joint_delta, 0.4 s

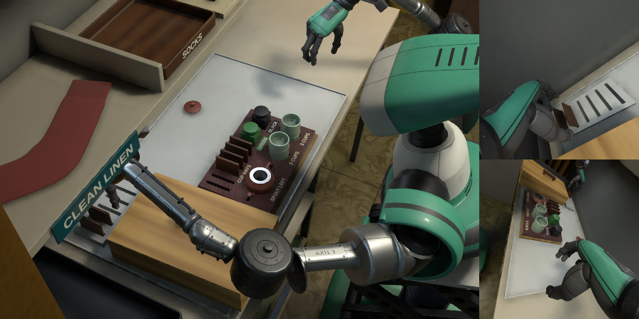R joints -7 80 60 121 116 -89 -23, 412 -322 958, 0 0 -100, 58 82 0, 62, tips 15 8 124, 24 85 125, 6 85 125, -10 40 66, -22 39 59. L joints 124 41 -97 61 88 -63 17, 752 285 911, -1 0 -100, -100 8 1, 50, tips 15 -2 125, 15 -91 125, 6 -43 74, -10 -41 66, -22 -39 60. Torso joints 103. Base. Camera 202 840 1866, 24 -61 -76, -93 -36 0

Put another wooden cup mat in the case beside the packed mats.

R500501500499500500500501t500500500i500500500m500499500r500500500l500500500 L488494502480499513487501t500501500i500500500m500500499r500500500l500500500 B500500500
